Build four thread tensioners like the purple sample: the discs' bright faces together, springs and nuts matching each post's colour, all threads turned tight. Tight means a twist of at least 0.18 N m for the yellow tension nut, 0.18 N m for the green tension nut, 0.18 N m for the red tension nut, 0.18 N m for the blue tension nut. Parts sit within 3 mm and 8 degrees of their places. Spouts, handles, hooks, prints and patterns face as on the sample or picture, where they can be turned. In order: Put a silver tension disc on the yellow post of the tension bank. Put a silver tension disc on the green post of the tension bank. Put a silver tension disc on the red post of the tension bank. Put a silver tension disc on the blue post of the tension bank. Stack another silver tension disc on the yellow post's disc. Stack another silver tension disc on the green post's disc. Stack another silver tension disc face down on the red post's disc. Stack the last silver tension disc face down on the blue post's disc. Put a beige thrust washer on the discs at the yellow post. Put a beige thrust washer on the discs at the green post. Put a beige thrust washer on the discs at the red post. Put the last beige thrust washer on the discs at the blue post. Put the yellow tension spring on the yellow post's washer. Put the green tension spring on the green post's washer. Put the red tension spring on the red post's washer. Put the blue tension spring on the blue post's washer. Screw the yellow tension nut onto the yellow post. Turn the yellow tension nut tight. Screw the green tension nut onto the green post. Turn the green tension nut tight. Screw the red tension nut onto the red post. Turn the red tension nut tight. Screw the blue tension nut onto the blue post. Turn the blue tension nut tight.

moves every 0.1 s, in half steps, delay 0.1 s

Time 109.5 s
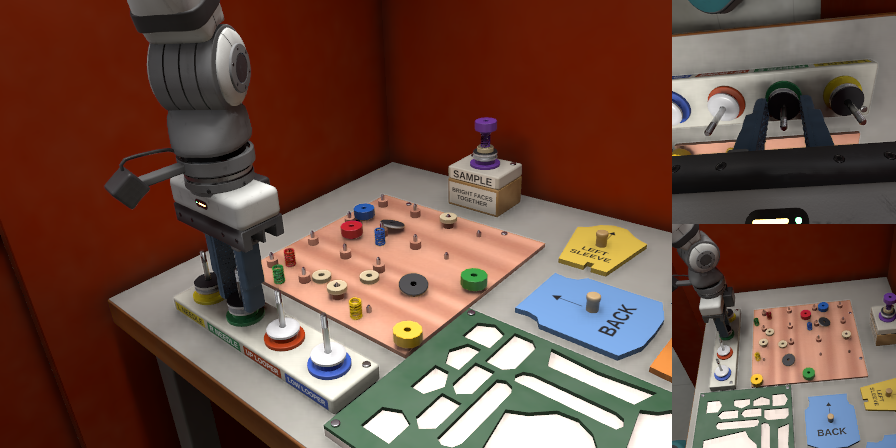C527 R468586379499600499430500571031e459443340

hold
R500500500
hold
R500500500500500500510
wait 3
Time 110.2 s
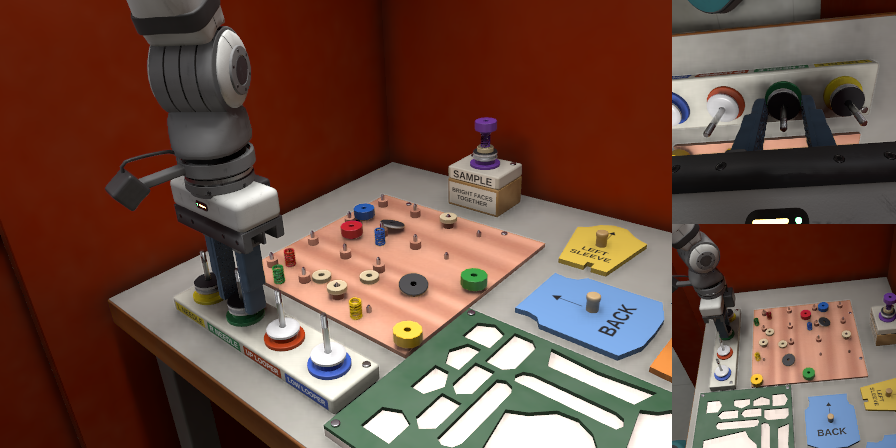C527 R468586379499600499430500571041e459443340

R500494500
R500482500
R502462502
R508440507498500500500
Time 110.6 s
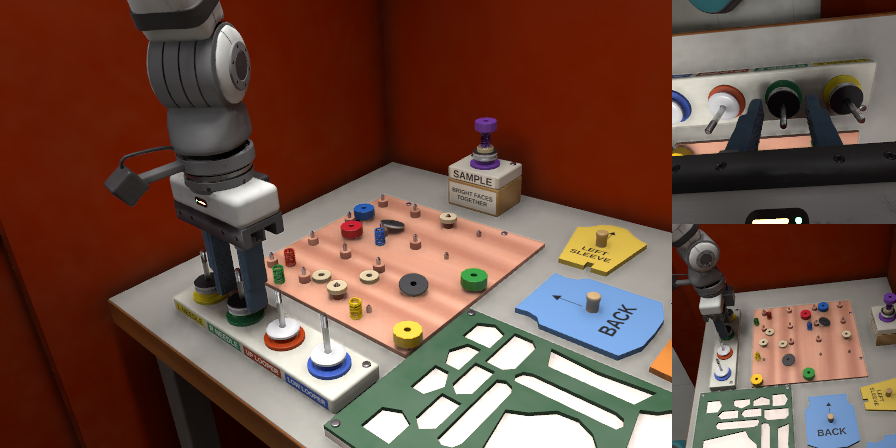C527 R468583379499600499429500571041e458441337

R524442524497500503500
R546466549493500508500
R562492570490500510500
R568508575490500508500
